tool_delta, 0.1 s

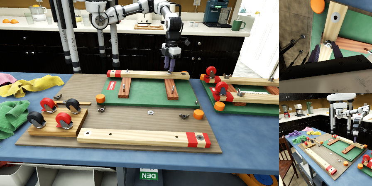R 168 366 841, 1 100 0, 41 0 -91, 40. Base. Camera 1263, 1 54 84, 100 -2 0

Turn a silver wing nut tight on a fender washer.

R478495500500500488499 B500500500
